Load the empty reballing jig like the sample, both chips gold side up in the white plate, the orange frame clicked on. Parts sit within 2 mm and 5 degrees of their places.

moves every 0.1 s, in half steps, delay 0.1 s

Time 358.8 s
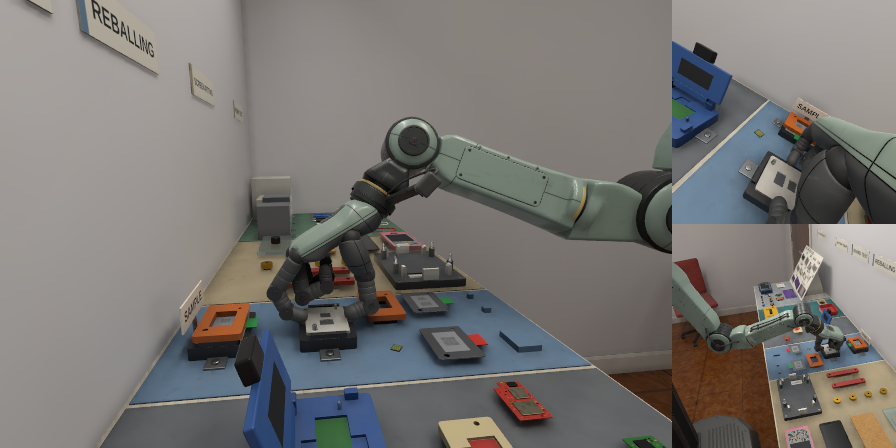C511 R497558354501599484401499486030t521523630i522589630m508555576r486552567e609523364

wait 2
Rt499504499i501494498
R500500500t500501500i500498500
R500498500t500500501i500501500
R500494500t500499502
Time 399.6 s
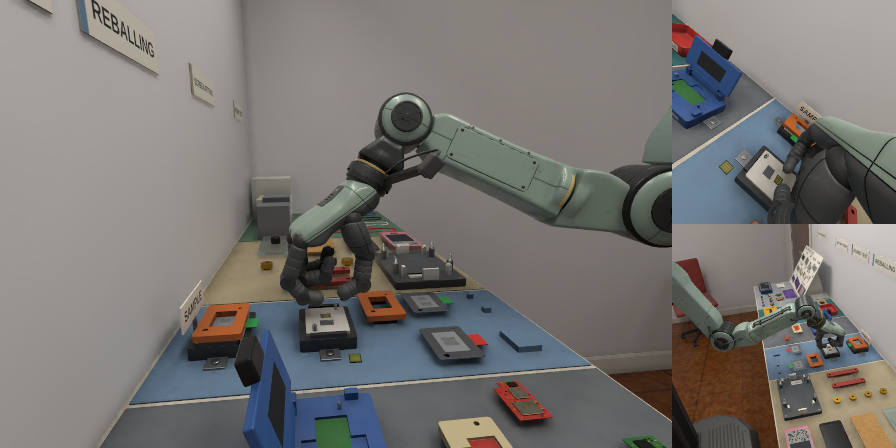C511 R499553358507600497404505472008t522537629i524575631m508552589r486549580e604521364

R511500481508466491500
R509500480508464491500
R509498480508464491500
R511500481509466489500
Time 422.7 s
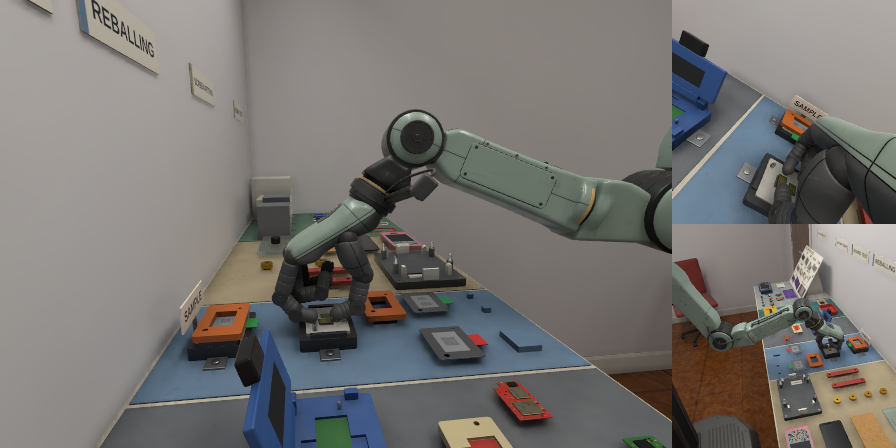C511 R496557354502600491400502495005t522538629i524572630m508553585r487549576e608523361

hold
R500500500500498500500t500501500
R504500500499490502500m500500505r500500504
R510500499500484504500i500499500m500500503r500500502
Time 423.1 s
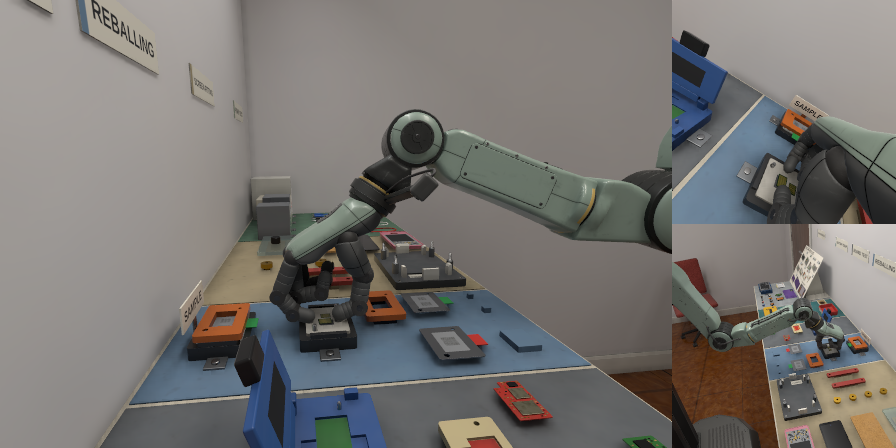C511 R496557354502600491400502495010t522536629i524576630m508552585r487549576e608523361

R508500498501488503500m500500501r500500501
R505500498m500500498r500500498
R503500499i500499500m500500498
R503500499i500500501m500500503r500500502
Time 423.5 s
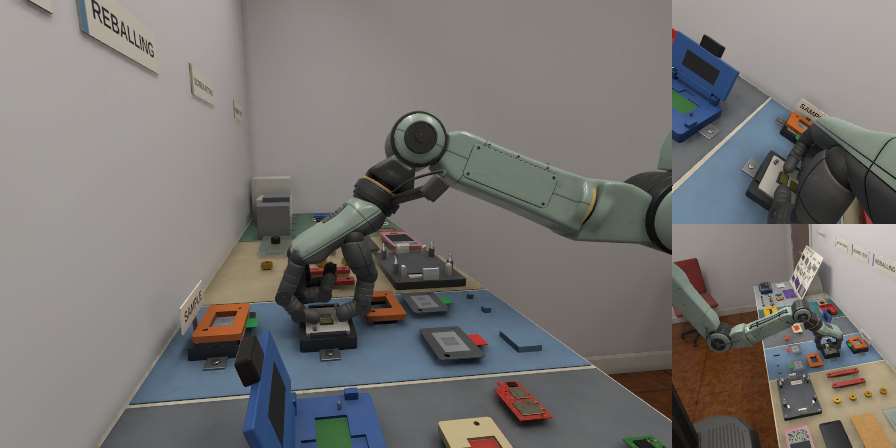C511 R498557353501600492401500486008t522537628i524575630m508552587r487549577e609524362

Rm500500503r500500503
R503498499
R500498500
R496496500
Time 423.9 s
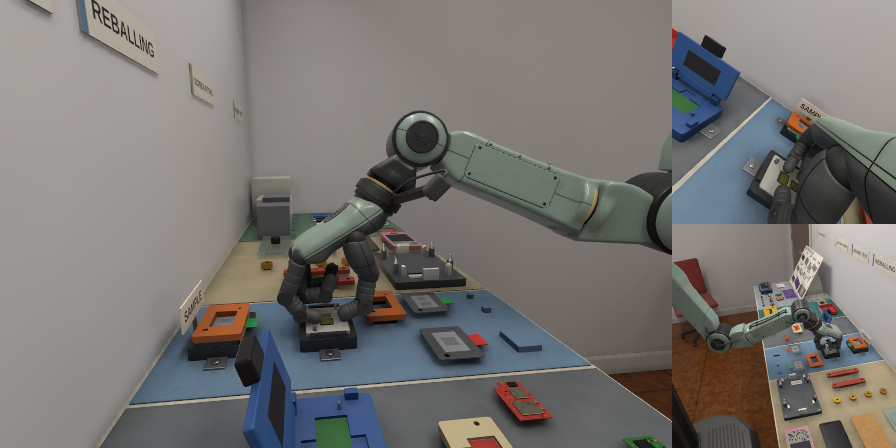C511 R498557353501600492401500486008t522537629i524576631m508552589r487548579e610524362

R500492504500500496500i500500499
R506490510503500490500
R512494520504502489500
R516500525503502490500
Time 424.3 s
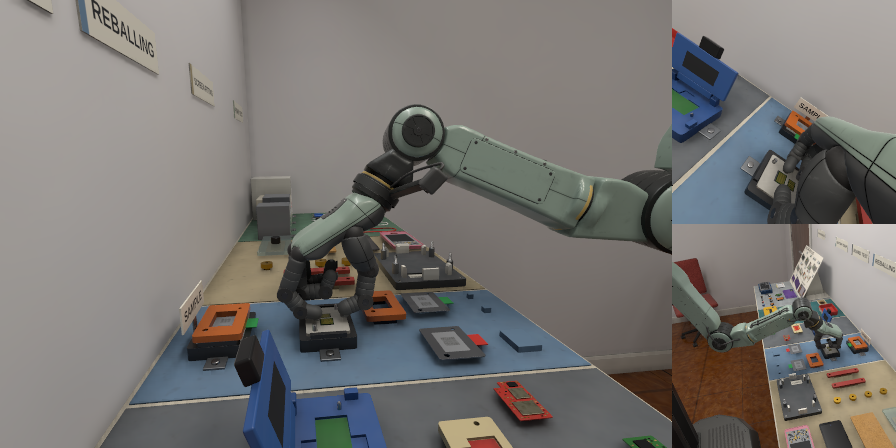C511 R499556354504600492401503487008t522537629i524576631m508552589r487549579e608523362

R511506518
R504508505501500498500
R500506496501500498500
R500502491
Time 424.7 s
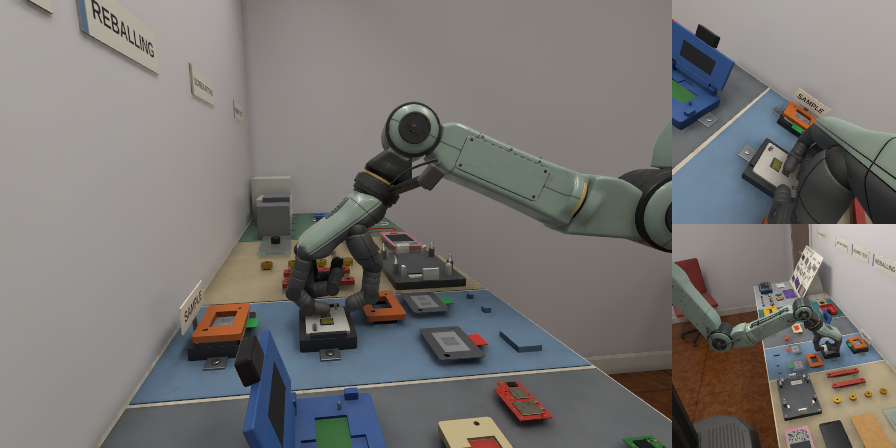C511 R501557358509599494401508487009t522537629i524576630m508552589r487549579e607523363

R500500491
R502498492
R501494494
R498488496499500502500
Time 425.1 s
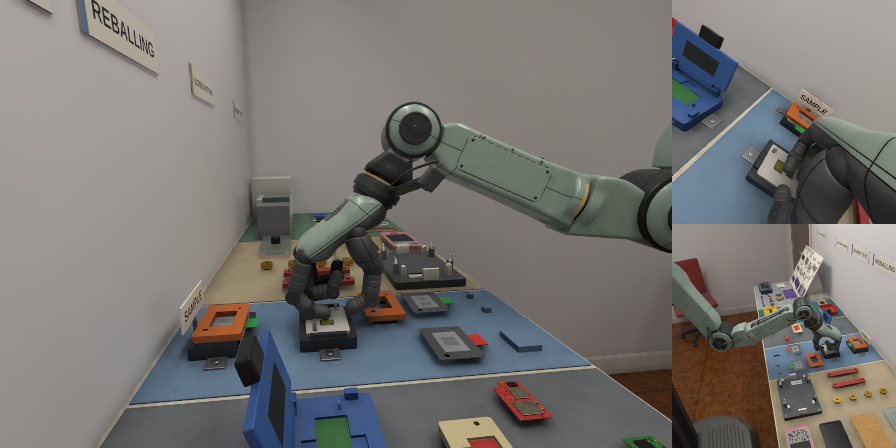C511 R502557356510599494401509488008t522537629i524576630m508552589r487549579e607523362

R485480503497500510500
R474476506496500516500
R482484504496500511500
hold
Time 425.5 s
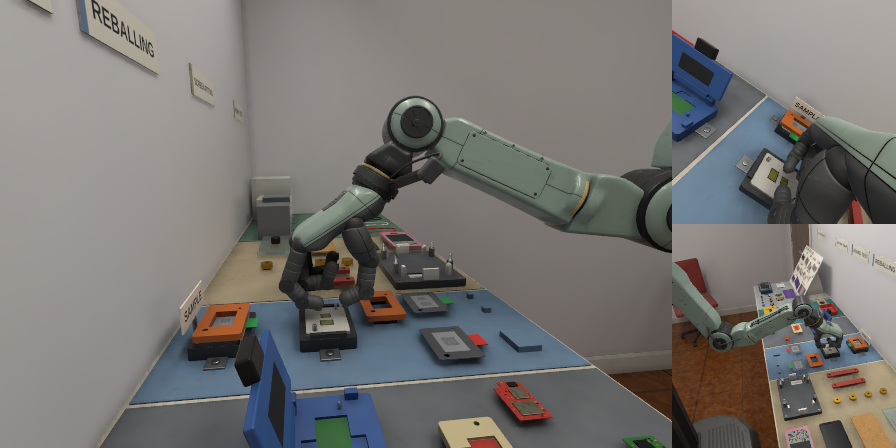C511 R498553356503600492401502487008t522537629i524576630m508552589r487549579e607523363

hold
hold
hold
R509500505t500496500i499504500
R520498509t500493500i499508500
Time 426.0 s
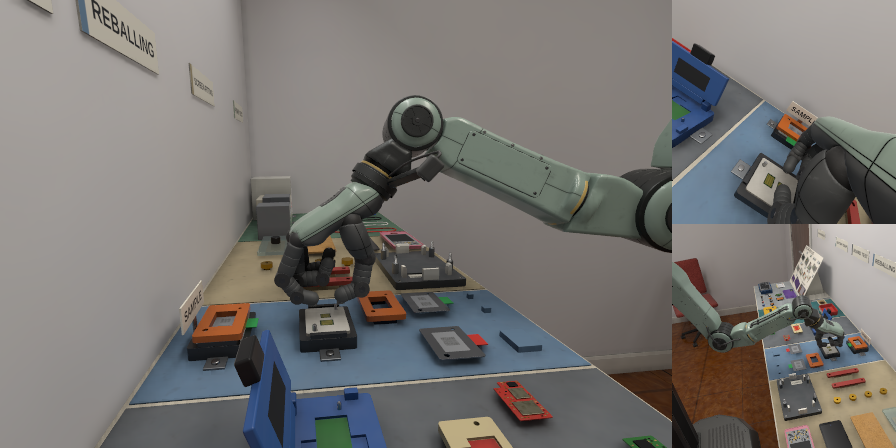C511 R497552356502600491401500487009t522537629i524576630m508552589r487549579e607523363

R537498516497500501500t501489502i499510500
R552498525496500500500t500489502i499511501
R570500535494500499500t499489506i498510506
R581500539494500499500t496491508i497509510
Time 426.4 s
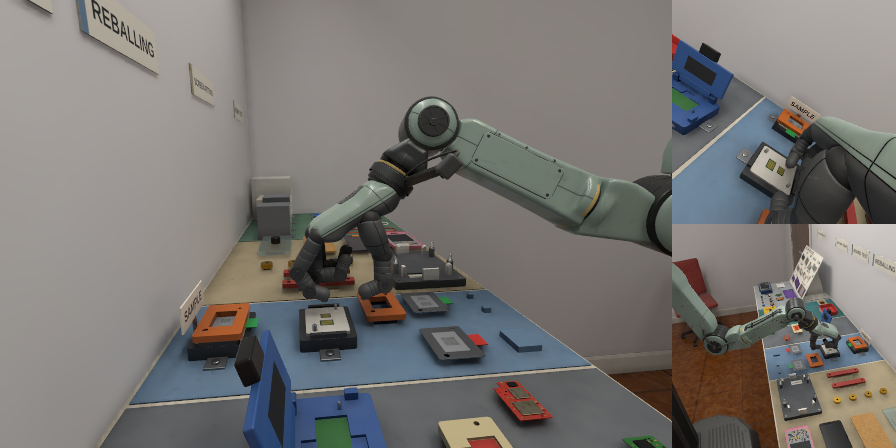C511 R505552360501599490401500487024t522526630i522586630m508552589r487549580e614526364

R588502540492500498500t497495507i498506509
R588502540492500498500i499503504
R577500534492500498500t500499502
R564500529
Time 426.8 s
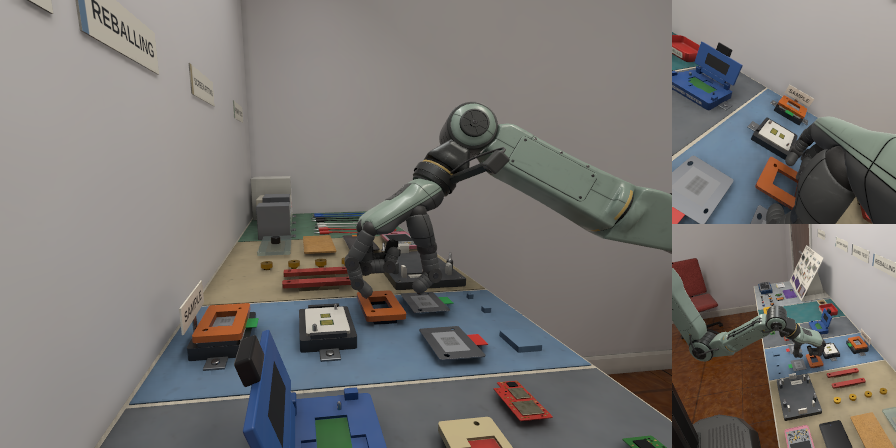C511 R523552368501599484401499488038t519518638i520596641m508552589r487549580e629530365

R547502522497500498500t501499501
R531502515
R518500508
R509500505
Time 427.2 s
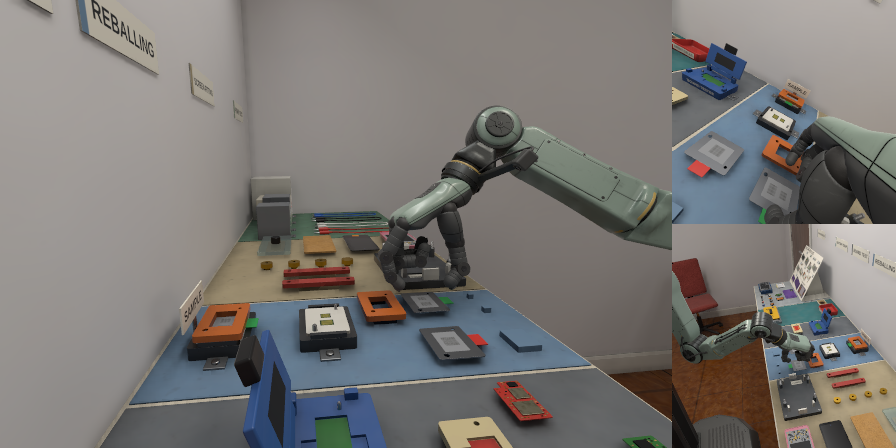C511 R534552373501598481401499488039t520517640i520596641m508552589r487549580e637532365

R503500502
hold
hold
hold
R500512500
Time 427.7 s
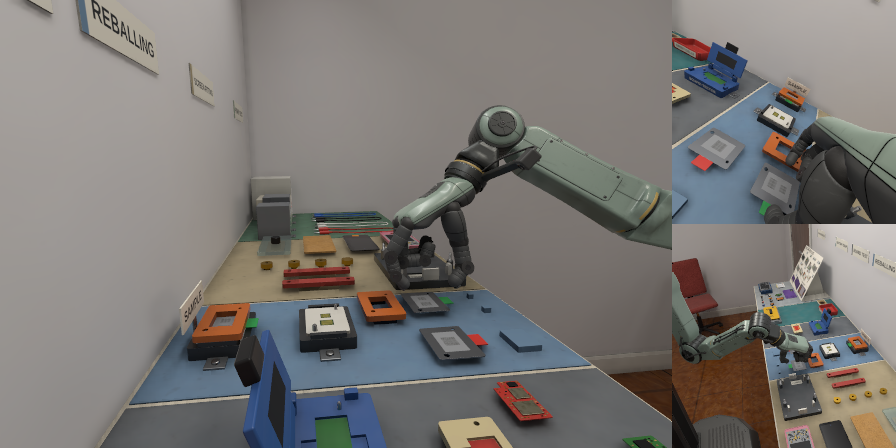C511 R536552374502598481401500488039t520517640i520596641m508552589r487549580e637532365

R500524500
R500528500
R500524500
R500516500
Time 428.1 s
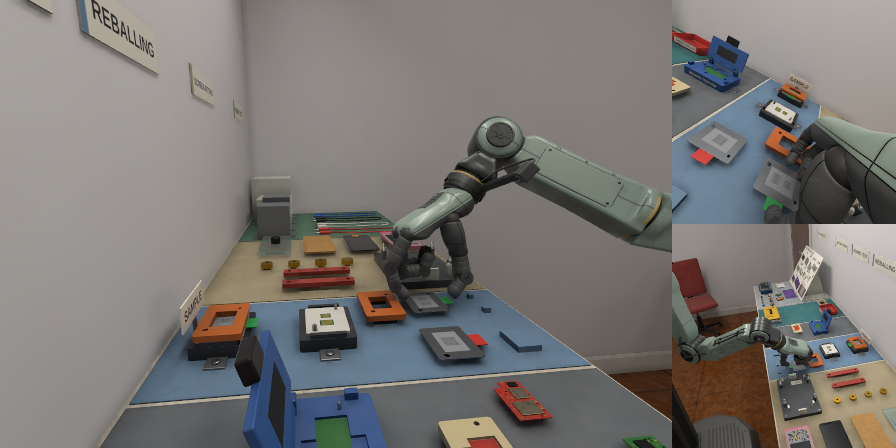C511 R536557374502598481401500488039t520517640i520596641m508552589r487549580e638532364

R500508500
hold
hold
R500504500499500497500t500501500i500499500
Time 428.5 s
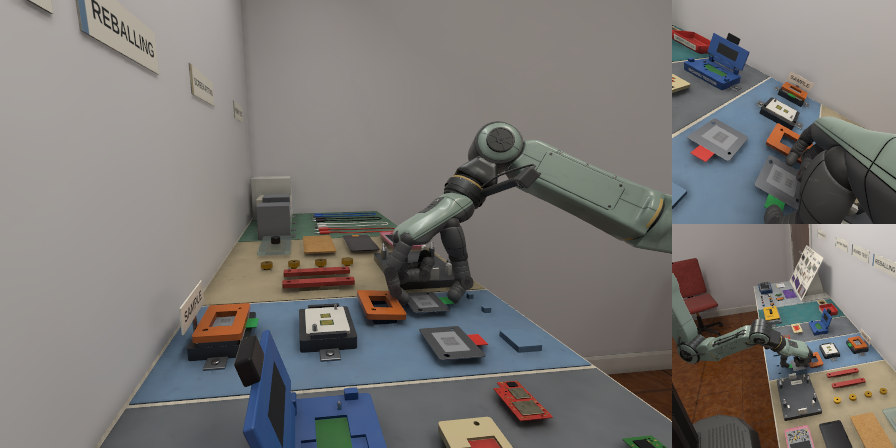C511 R536558374502598481401499488039t520516640i520596640m508552589r487549580e639532364

Rt500504499i500496499m500500499r500500499
R500502500t500505499i501495499m500500496r500500497
R500492500r500500496
R498482499t500504499m500500496
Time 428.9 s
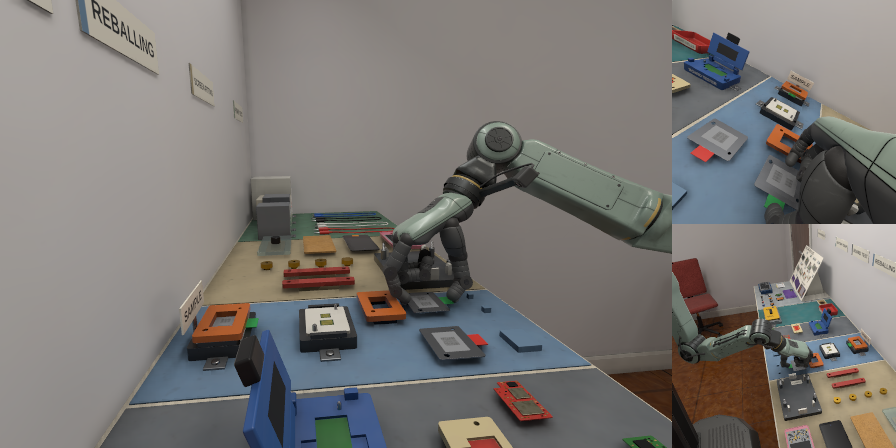C511 R536558374502598481401500488035t520519639i520593639m508552587r487549578e639532364

R491466495t500503499i500497499m500500496r500500497
R479456488t500504499i500496499m500500496r500500497
R455464477t500505499i500495499m500500496r500500497
R432478466m500500496r500501497
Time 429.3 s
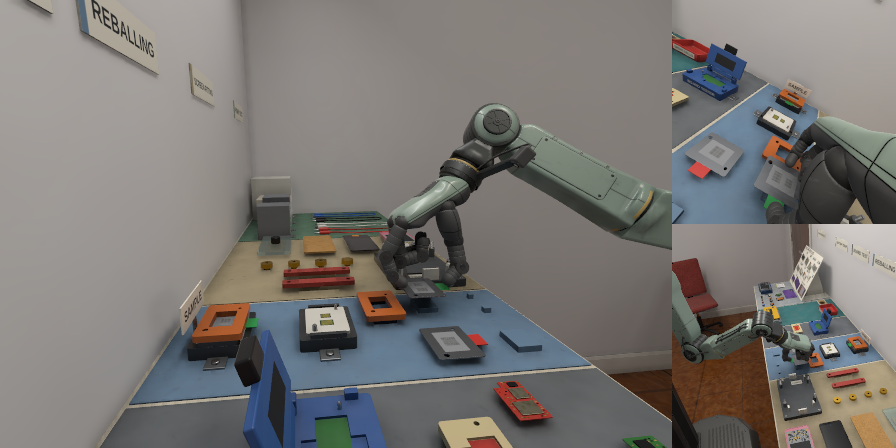C511 R532551372503598481401500488034t520520638i520592639m508553582r487549573e635532365

R420490459t501506499m500500496r500501497
R417498460m500501497r500501497
R420500459m500501498r500501497
R421498460
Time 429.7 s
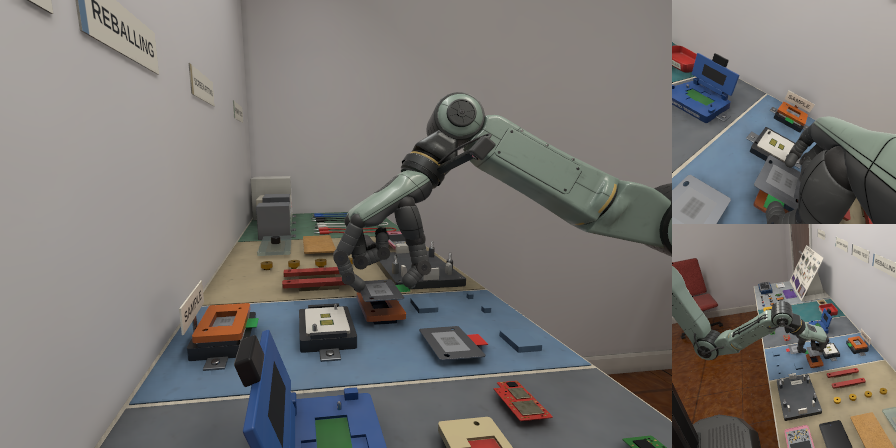C511 R517549365504598481401501488034t520520638i520592639m508553577r487550570e621528366

R430500465
R441506471501502503500m500501499r500501499
R461510480
R477512487
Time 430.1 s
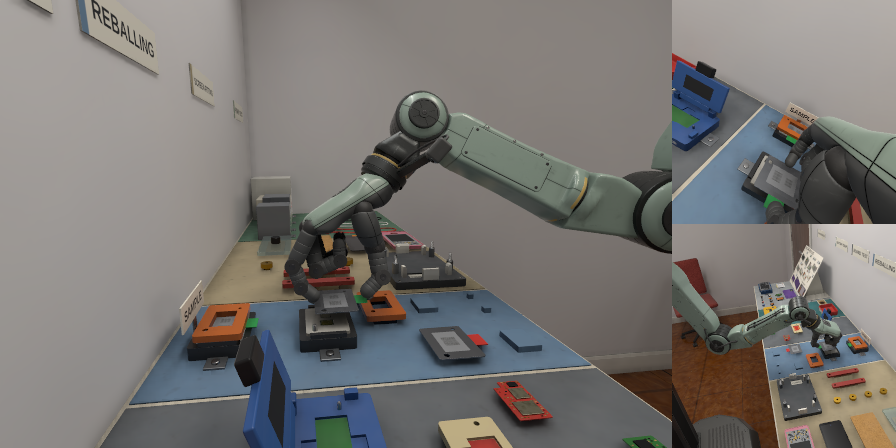C511 R501550356503598481401501488034t520520638i520592639m508554576r486551568e609524365

R491512495
R498508499
hold
hold
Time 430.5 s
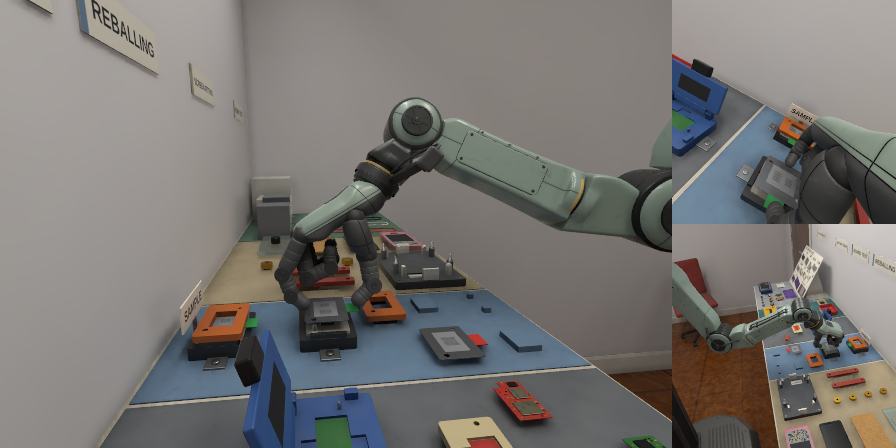C511 R499551355503598481401500488035t520520638i520592639m508555576r486551568e608523364

hold
R502500501498498499500
R502502501497496498500
R499504502
R499506502
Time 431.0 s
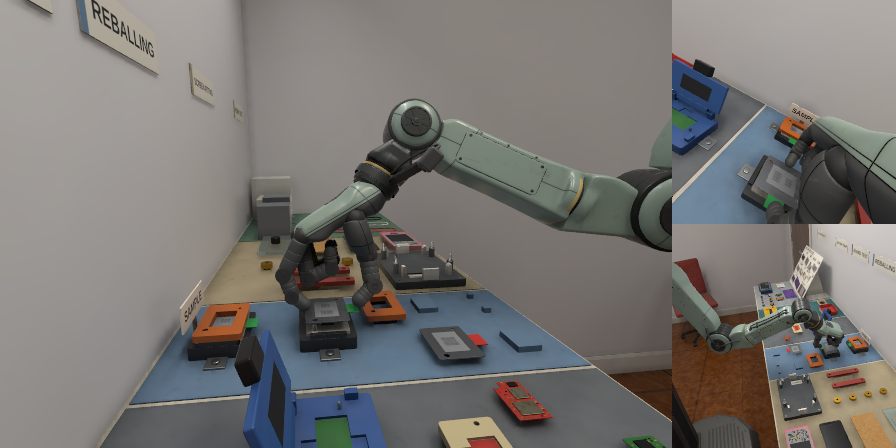C511 R499552355503598480401501487035t520520638i520592639m508555576r486551568e608523365

R500506500
R501508498
R500508500
R500508500
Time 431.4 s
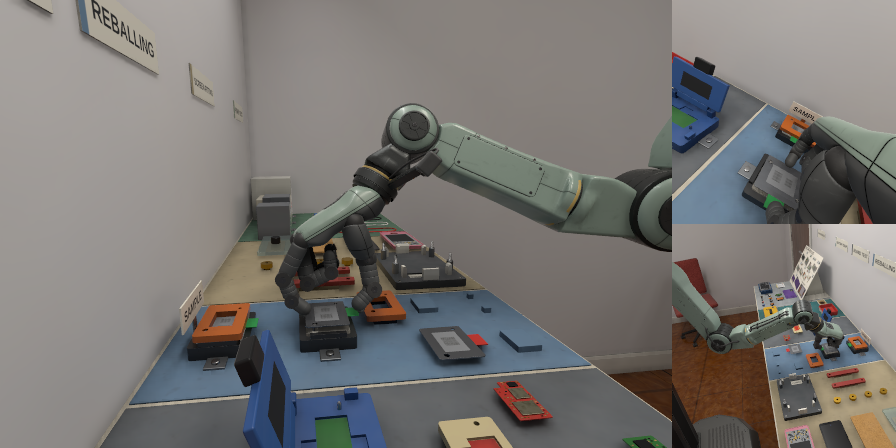C511 R499553355504598480401501487035t520520638i520592639m508555576r486551568e608523365

R500506500
R500504500
hold
hold
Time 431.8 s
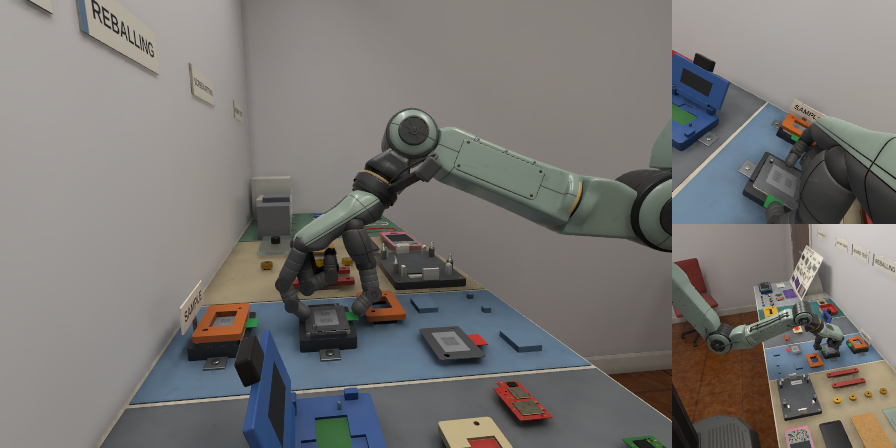C511 R499555355504598480401501487035t520520638i520592639m508555576r486551568e608523365

Rt500505499m500499501r500500501
Rt500501501i500499501m500499506r500498505
Rt499497502i499503502m500497510r500500508
Rt499495503i499505503m500499509r500498510
Rt499494504i499508505m499500507r500498508
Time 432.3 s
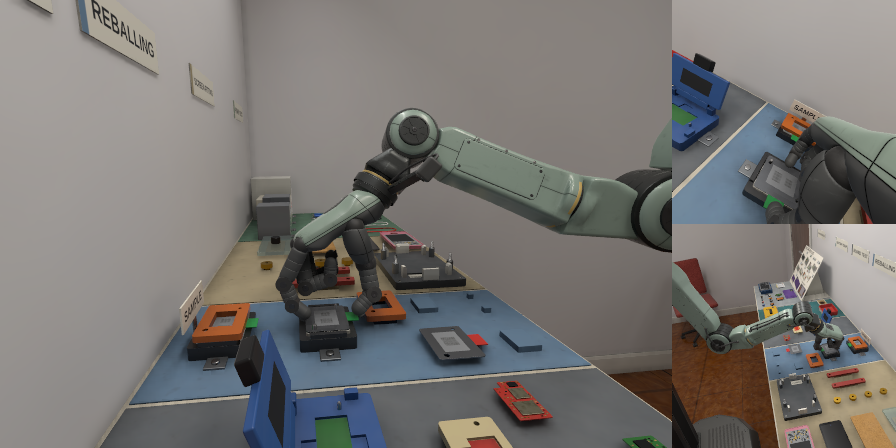C511 R499554355503598480401501487034t520520639i520592640m508553581r487550572e608523365

R500502500t500496505i500508506m499501505r500498504
R500498500i500505505m500500503
R500496500
R500488500i500499500
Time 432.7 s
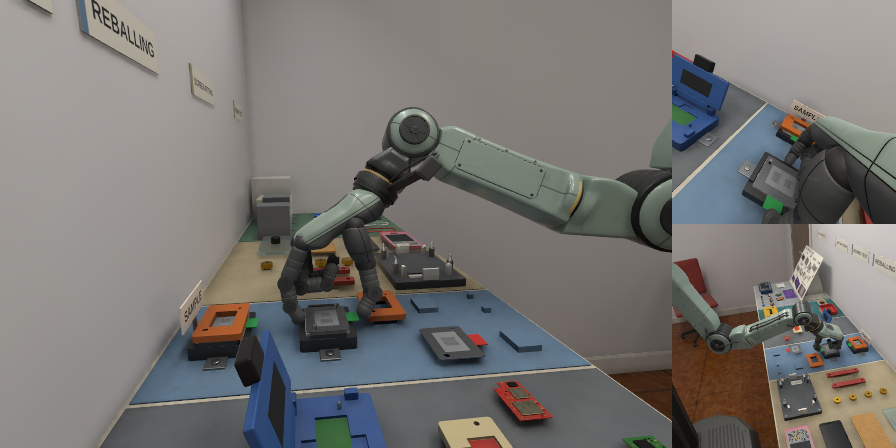C511 R499554355503598480401501487045t519513645i519601647m508553589r487548580e608523365

R500482500t500499500
R502482501500504500500t500497503i500501503
R507486504503514499500t500493504i500506503
R512492507504524498500t500490503i500508502
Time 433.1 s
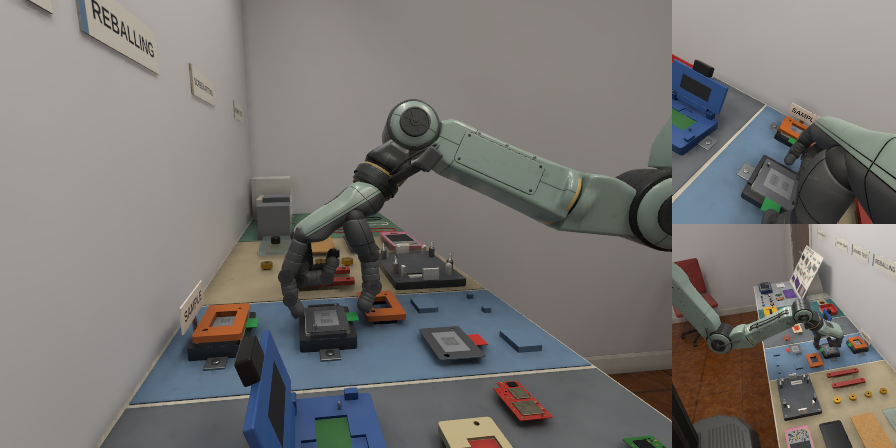C511 R499552355503598480401501487044t519513645i519601647m508552589r487548580e608523365

R513496510504530498500t500490501i500509500
R515498511504534498500t500493500i500506500
R515498511504534498500
R516500509504534498500
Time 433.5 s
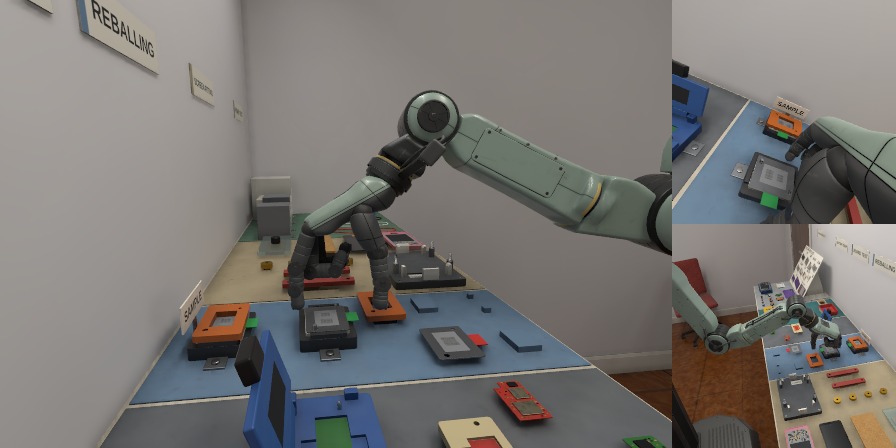C511 R501550357501598482400502506061t519502649i519611650m508552589r487548580e612525362

R513500510505536496500
R513500510505536496500
R511500509505534496500
R512500507505534496500
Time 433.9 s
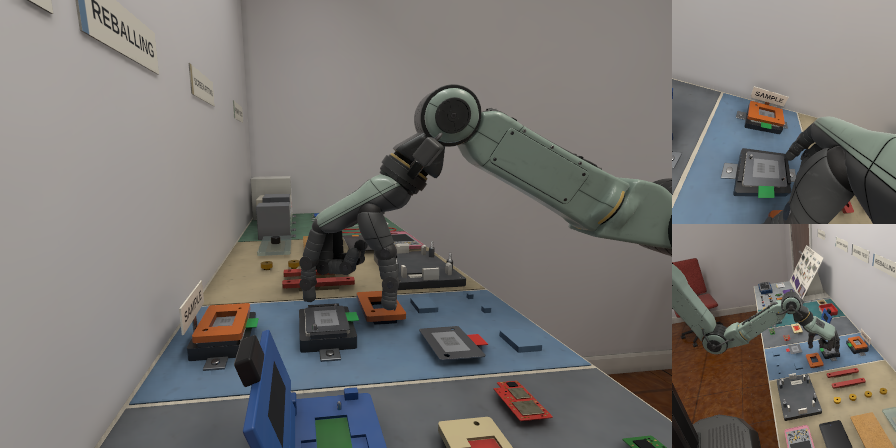C511 R505550360498599485407504536064t519500649i519613650m508552589r487548580e615526360

R511500509506534497500
R511500509506534497500
R511500509505534496500
R512500507504534498500
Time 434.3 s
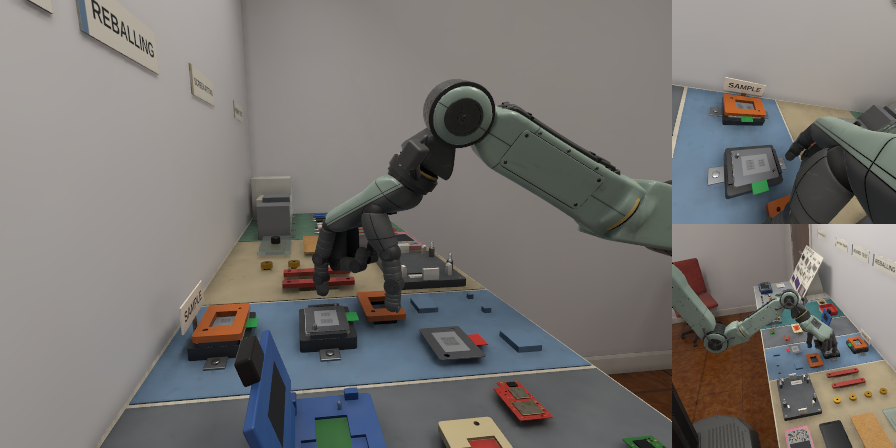C511 R507550362497599489420504560064t519500649i519613650m508552589r487548580e615526357

R511500509504536498500
R512500507505536496500
R511500509505534496500
R511500509505534496500
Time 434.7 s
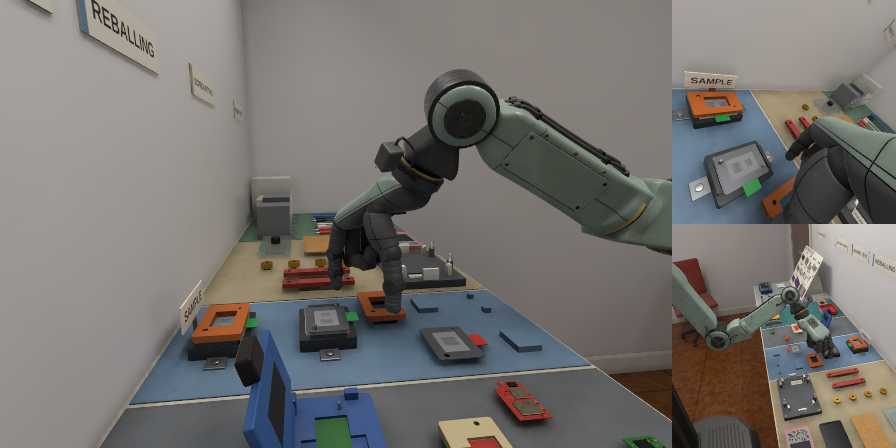C511 R510550364497600493439504579064t519500649i519613650m508552589r487548580e613525355

R513500510505534496500
R513500510505534496500
R513500510505534496500
R513500510505532496500
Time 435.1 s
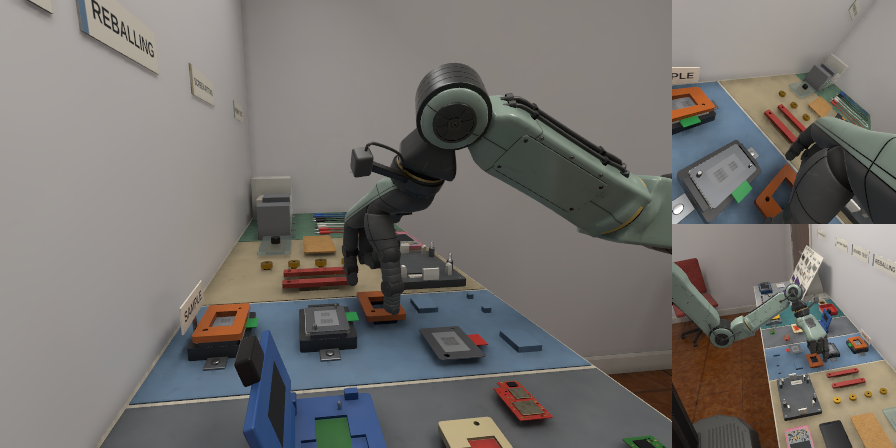C511 R513550366498600497462502593064t519500649i519613650m508552589r487548580e609524353

R513500510504528498500
R509500508502522497500
R508500507501516498500
R506500506501510498500
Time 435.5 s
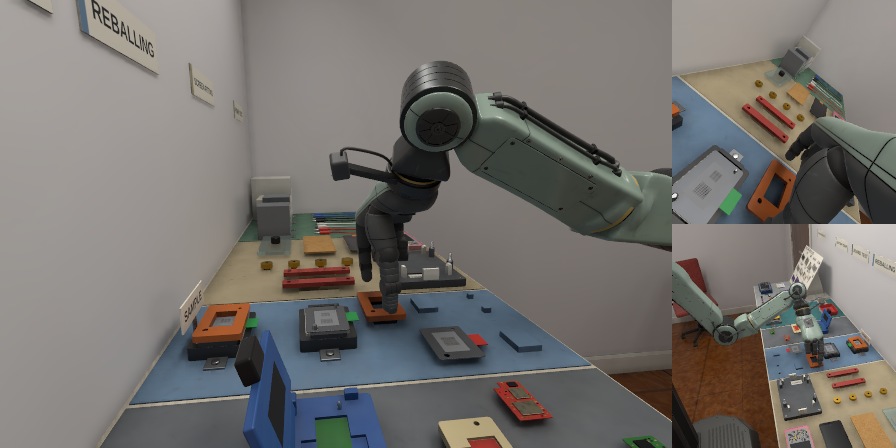C511 R516550369499600499483500599064t519500649i519613650m508552589r487548580e605522352

hold
R502500501500502500500
hold
hold
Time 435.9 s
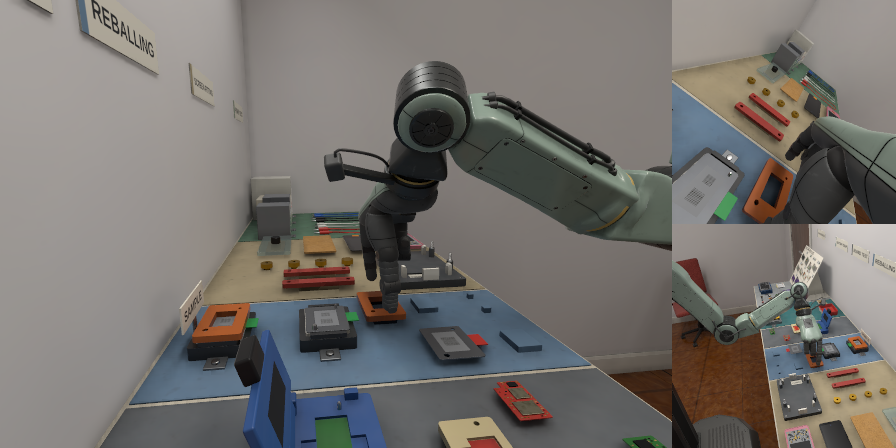C511 R516550369500600500488500599064t519500649i519613650m508552589r487548580e605521352

hold
Ri501501500m500500501
Rt500497500i503504500m499501513
Rt500492500i507509500m498516539
Rt500489499i508511499m499551555
Rt500491499i508508499m501567544
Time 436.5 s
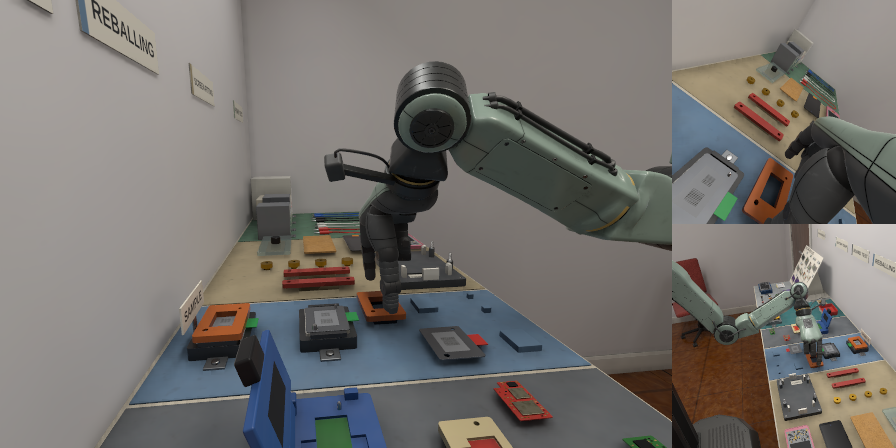C511 R516550369500600500488500599071t519496649i523618650m507554606r487548580e605521352

Rm502555520
Rm502529503
hold
hold
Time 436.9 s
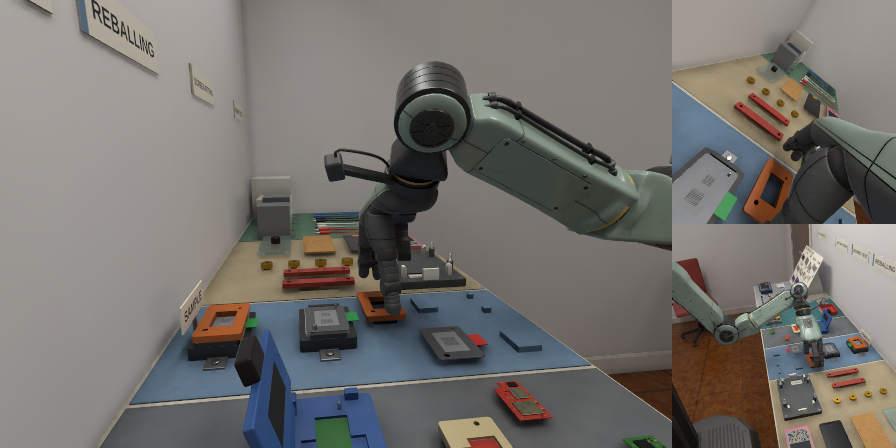C511 R516550369500600500488500599115t519487648i530626649m508622651r487548580e605521352

R499510502t500507501i500497501m500496499
R499522502t500509501i500493501m500492499
R501526503501500498500t500508501i500490501m500490500
R502524501t500505500i500491500m500495500
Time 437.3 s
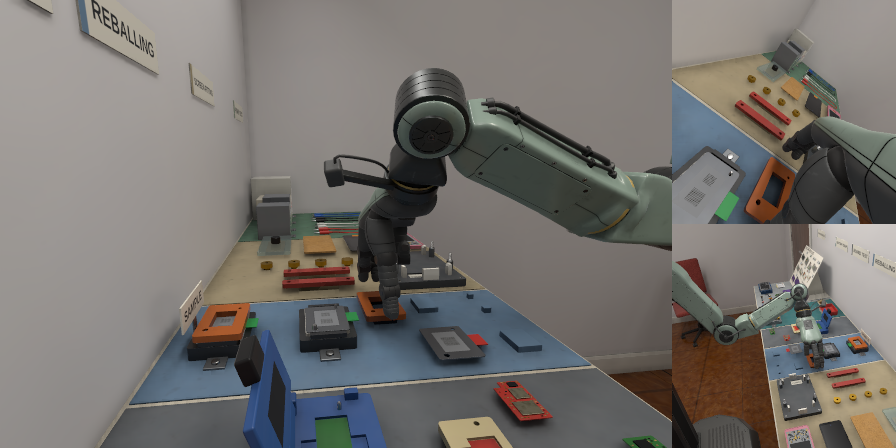C511 R516552370500600500488500599109t519493649i530622650m508621650r487548580e605522352

R500516500t500504500i500497499m500495500
R500508500t500499500i500502500m500499500
R500504500t500505501i500499500m500496500r500500499
Rt500501500m500499500r500501500
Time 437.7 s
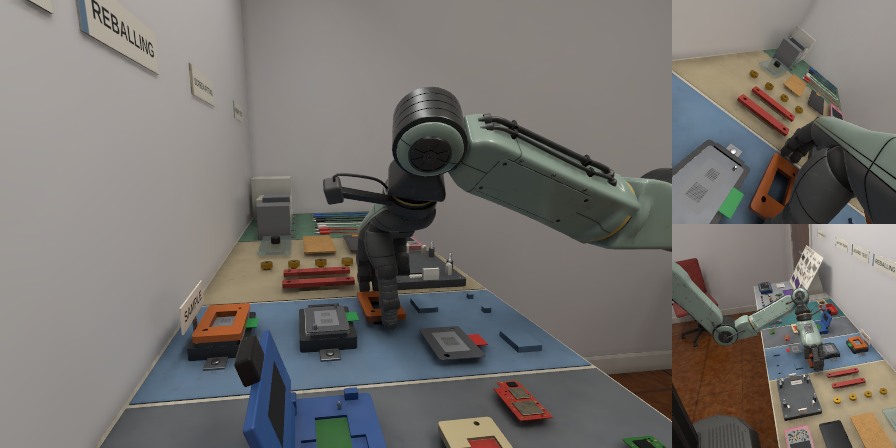C511 R516556370500600500488500599097t519498649i530615650m508614650r487548580e606522352

hold
Ri500500499m500498500r500500501
Rt500502500i500497500m500495500
Rt500504500i500495500m500495500
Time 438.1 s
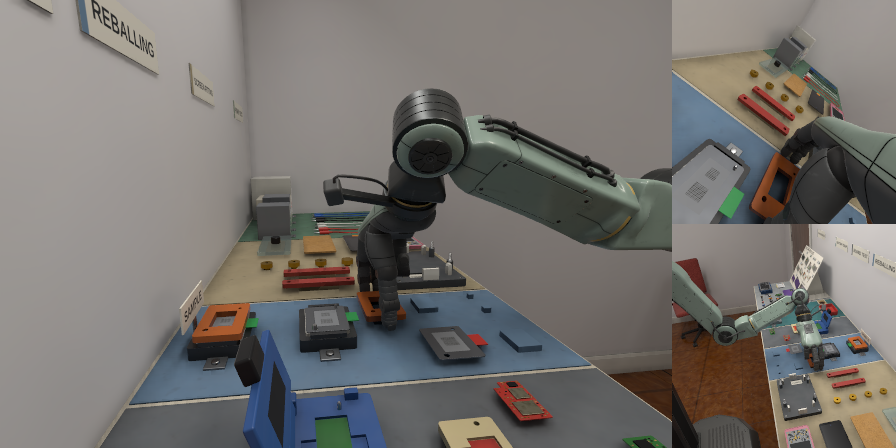C511 R516556370500600500488500599094t520500649i530612650m508612650r487549580e606522352

Rt500504500i500494500m500495500
Rt500504500i500495500m500495500
Rt500504500i501495500m500495500
Rt500499500i500499500m500499500
Rt500507500i500497500m500498500r500500499
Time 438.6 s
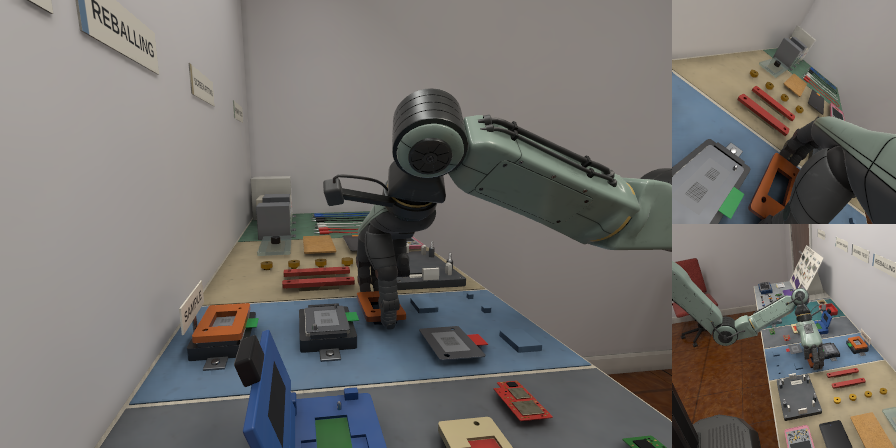C511 R516556370500600500488500599083t520503649i531606650m508606650r487548580e606522352

Rt500515500i499494500m500494499r500500496
Rt501520500i500491500m500492499
R500498500m500491499r500500496
R500488500t501520500i500489500m500489499r500500497
R498476499i499489500r500500497
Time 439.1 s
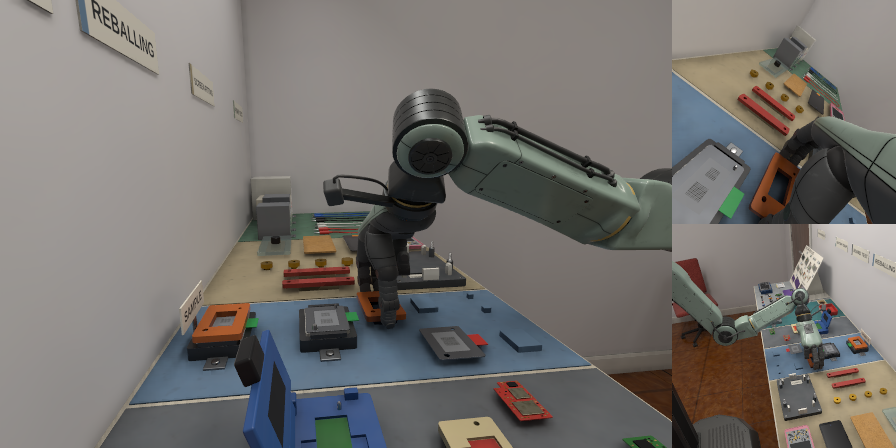C511 R516556370500600500488500599081t520505649i531605650m508605650r487548576e606522352

R489464491r500500497
R475456479m499490499r500501497
R451466461
R433484448r500501497
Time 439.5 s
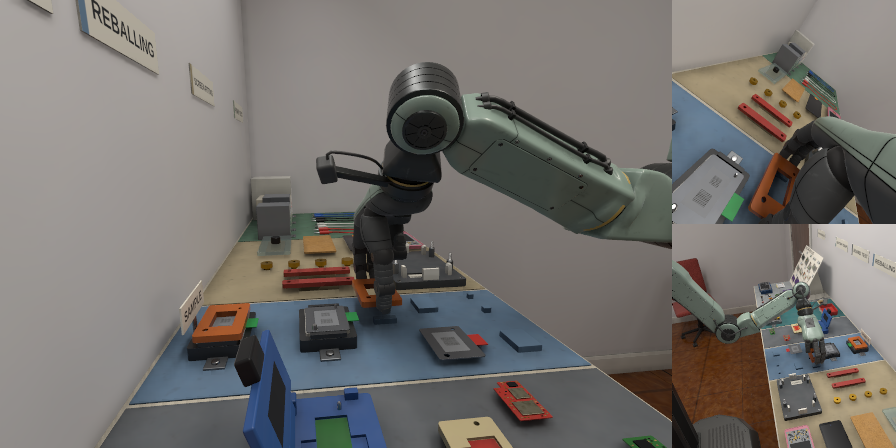C511 R514549368500600500488500599081t520505649i531605650m508605650r487549572e602520351

R433496448
R444502457r500501497
R462508469
R479512481
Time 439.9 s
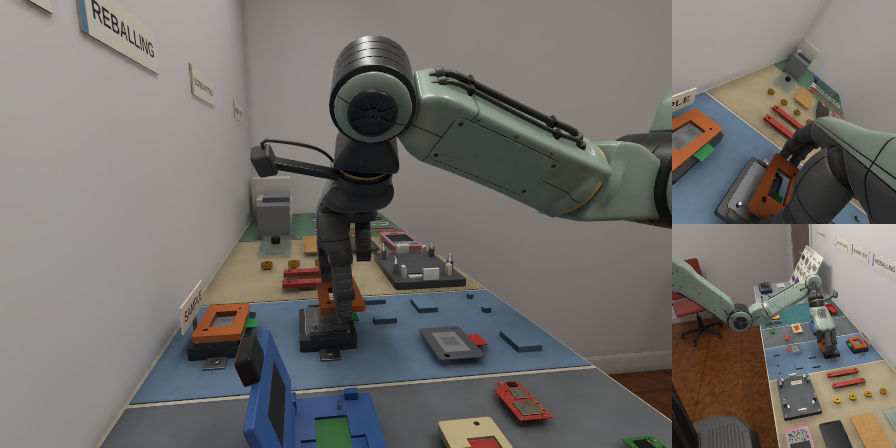C511 R500548357501600501488499599081t520505649i530605650m508605650r487550569e589511345

R491512492r500501499
R497506498499500502500
R500502500
hold
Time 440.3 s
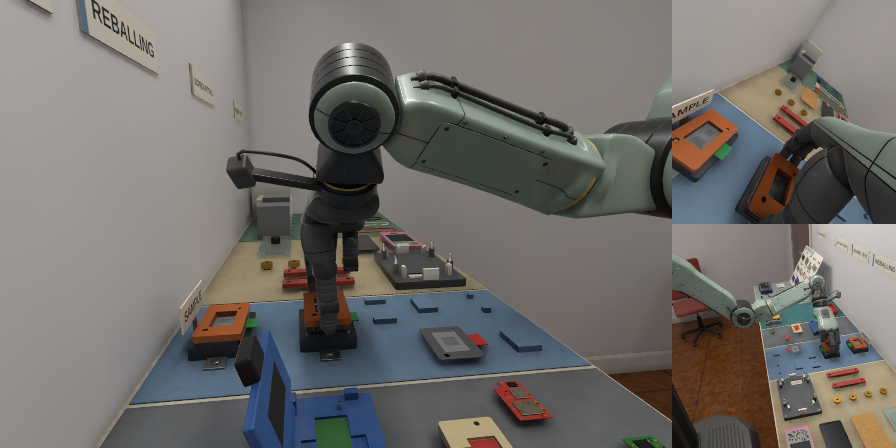C511 R497550354501600500488500599081t520505649i530605650m508605650r487551567e587509344

hold
R501500503
R500500504
R498502503
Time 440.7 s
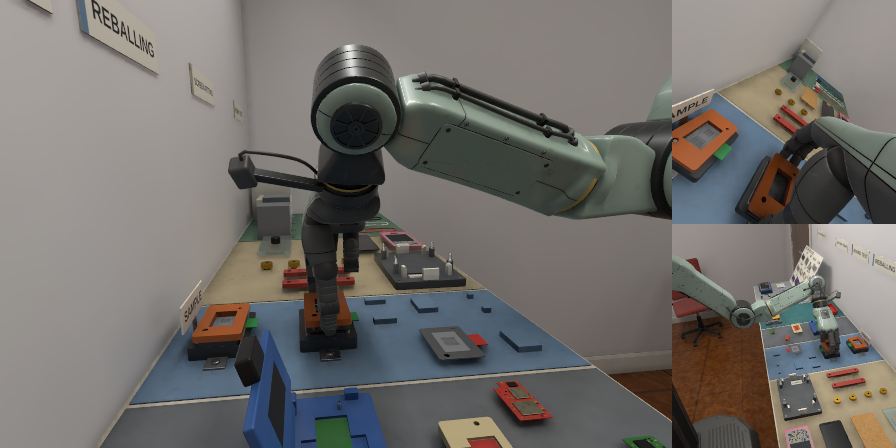C511 R497550355500600500488500599081t520505649i530605650m508605650r487551567e587509344

R499506502
R500508500
R501508498
R500506500
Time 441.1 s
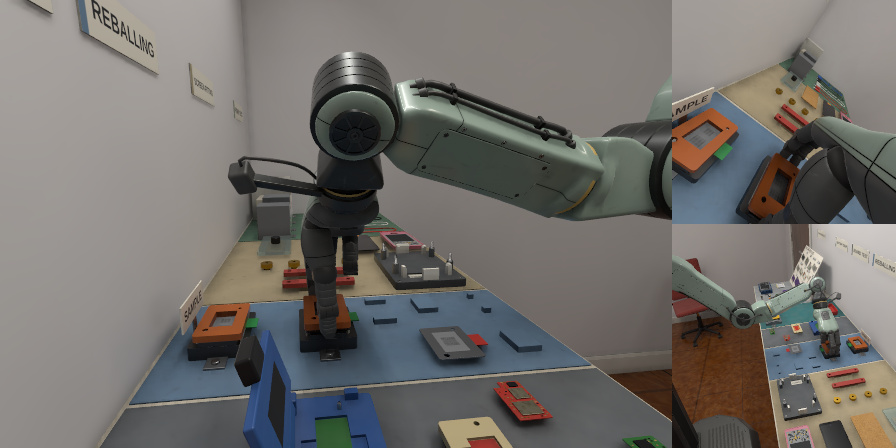C511 R497552355500600500488500599081t520505649i530605650m508605650r487551567e587509344

R500504500t500515500i500492500m500493499
Rt500505500i500497500m500497500
Rt500499500i500501500m500501500
hold
Ri500501500m500501500
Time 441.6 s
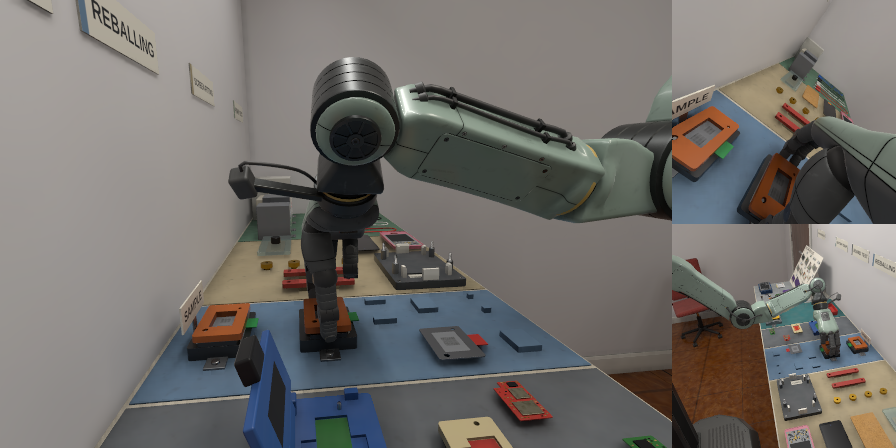C511 R497552355500600500488500599082t519504649i531605650m508605650r487551567e588509344

Rt501500500i500501500m500501500
Rt500497500i500503500m500503500
Rt500496500i500504500m500504500
Rt500497500r500499501
